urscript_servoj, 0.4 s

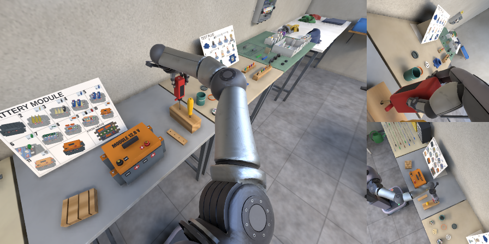R joints 122 56 49 64 -107 -91 87, 521 -502 238, -11 -2 -99, 5 -100 2, 34, tips 25 16 104, 20 63 106, 4 61 105, -11 57 102. Torso joints 825. Base. Head -48 49. Camera 103 -61 645, 44 -49 -75, -75 -66 0
servoj([2.1226, 0.9742, 0.8635, 1.1119, -1.8669, -1.5812, 1.5174])
rq_move(147)
set_thumb([0.025, 0.016, 0.104])
set_index([0.020, 0.063, 0.106])
set_middle([0.004, 0.061, 0.105])
set_ring([-0.011, 0.057, 0.102])
set_torso([0.825])
set_base([0.000, 0.000, 0.0000])
set_head([-0.8444, 0.8466])

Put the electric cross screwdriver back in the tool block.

servoj([2.0388, 0.9987, 0.8749, 1.1475, -1.8893, -1.5228, 1.5845])
rq_move(193)
set_thumb([0.022, 0.048, 0.093])
set_index([0.017, 0.043, 0.100])
set_middle([0.004, 0.053, 0.102])
set_ring([-0.010, 0.054, 0.101])
set_torso([0.823])
set_base([0.000, 0.000, -0.0001])
set_head([-0.8421, 0.8453])
